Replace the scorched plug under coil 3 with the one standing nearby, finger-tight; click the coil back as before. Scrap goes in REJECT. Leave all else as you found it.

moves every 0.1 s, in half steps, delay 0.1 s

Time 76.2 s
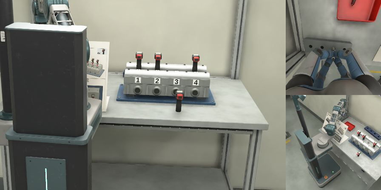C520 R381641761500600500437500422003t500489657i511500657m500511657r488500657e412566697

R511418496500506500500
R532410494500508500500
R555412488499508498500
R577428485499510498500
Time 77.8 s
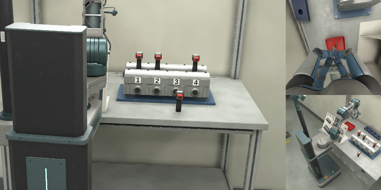C520 R449611749500600500420500439003t500489657i511500656m500511657r488500657e455543676

R608496477497510499500
R608496477497510499500
R606498477500508500500
R608498477500508500500
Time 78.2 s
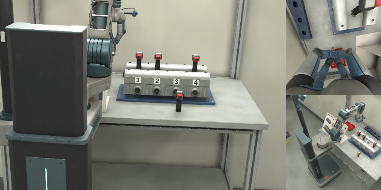C520 R473610744500600499416500445003t500489657i511500657m500511657r488500657e465543673

R610498476499510498500
R608498475499510498500
R606498471500508500500
R606496469502508499500
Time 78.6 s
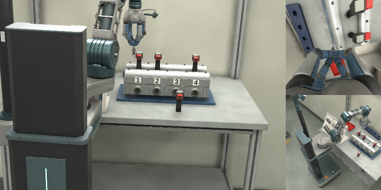C520 R497610739500600499413500451003t500489657i511500657m500511657r488500657e475544671

R607498466502510499500
R604498463500510500500
R602498458500510500500
R595500449499508498500
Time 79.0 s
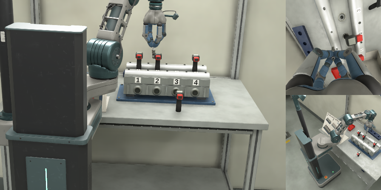C520 R520609733500600500410500457003t500489657i511500656m500511657r488500657e486546669

R584500436499508498500
R567508435500508500500
R552524442500508500500m499457461r542501462
R534534461500506500500
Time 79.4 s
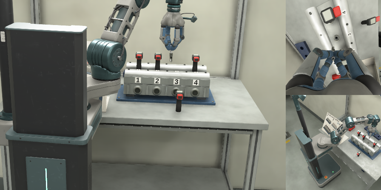C520 R538610721500600500407500463003t500489657i511500656m500511657r488500657e495547663

R515538480
R504530492499502498500
hold
hold
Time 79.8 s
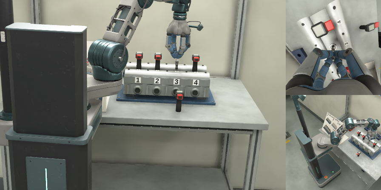C520 R543617715500600500406500465003t500489657i511500657m500511657r489500657e497547660

hold
hold
R498504501
R496510501
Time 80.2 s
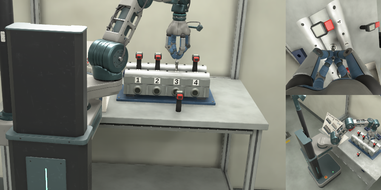C520 R543618715500600500406500466003t500489657i511500657m500511657r489500657e497546660

R496512501i460501465m499457461r542501462
R498510501i460501465m499457461r542501462
R500508500i460501465m499457461r542501462
R500508500i460501465m499457461r542501462
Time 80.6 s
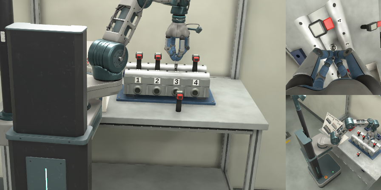C520 R542620715500600499406500466003t500489657i511500657m500511657r489500657e497546660

R500510500i460501465m499457461r542501462
R500510500i460501465m499457461r542501462
Ri460501465m499457461r542501462
Ri460501465m499457462r542501462
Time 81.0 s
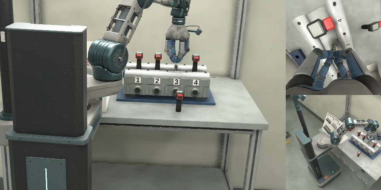C520 R542622715500600499406500466003t500489657i511500657m500511657r489500657e497547660

Ri460501465m499457462r542501462
Rt499527481i460501465m499457462r542501462
R500502500i460501465m499457462r542501462
R500508500i460501465m499457462r542501462
R502514499i460501465m499457462r542501462
R504516499i460501465m499457462r542501462
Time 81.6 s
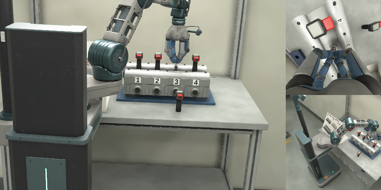C520 R542623715500600499406500466003t500488657i511500657m500511657r489500657e497547661

R504516499503508501500i460501465m498457462r542501462
R502510499502546499500i460501465m498457462r542501462
R501502502500588500500m498457461r542501462
R501502502500608500500t499527481i460501465m498457462r542501462
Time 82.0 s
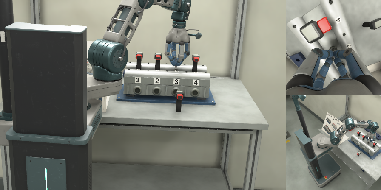C520 R543626715500600500402500479003t500489657i511500657m500511657r489500657e498547661

R501502502500612500500t499527481i460501465m498457462r542501462
R501502502500612500500t499527481i460501465m498457462r542501462
R501502502500612500500t499527481i460501465m498457462r542501462
R501502502500612500500t499527481i460501465m498457462r542501462
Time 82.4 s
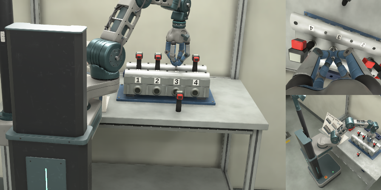C520 R543626715500600500418500557003t500488657i511500657m500511657r489500657e496547662

R500502500498612501500t499527481i460501465m498457462r542501462
R500502500498612501500t499527481i460501465m498457462r542501462
R500502500500612500500t499527481i460501465m498457462r542501462
R500502500500612500500t499527481i460501465m498457462r542501462
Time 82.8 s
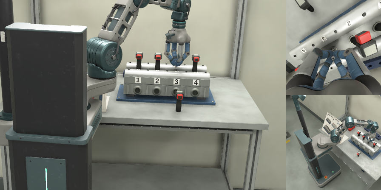C520 R543626715500600500487500599003t500488657i511500657m500511657r489500657e494547664

R500502500500612500500t499527481i460501465m498457462r542501462
R500502500498612501500t499527481i460501465m498457462r542501462
R500502500500612500500t499527481i460501465m498457462r542501462
R500502500500612500500t499527481i460501465m498457462r542501462
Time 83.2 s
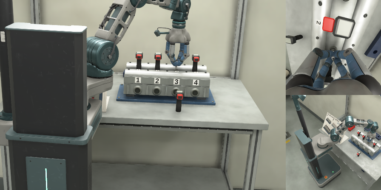C520 R543626715500600500565500576003t500488657i511500657m500511657r489500657e492547666

R500502500501612502500t499527481i460501465m498457462r542501462
R500502500501612502500t499527481i460501465m498457462r542501462
R500502500500612500500t499527481i460501465m498457462r542501462
R498502501500612500500t499527481i460501465m498457462r542501462
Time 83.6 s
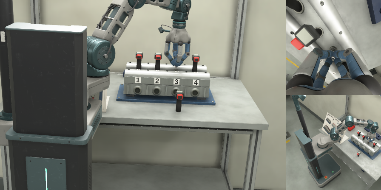C520 R543626715500600500600500503003t500488657i511500657m500511657r489500657e490548668

R500502500500612500500t499527481i460501465m498457462r542501462
R500502500500612500500t499527481i460501465m498457462r542501462
R498502501500612500500t499527481i460501465m498457462r542501462
R498502501500612500500t499527481i460501465m498457462r542501462
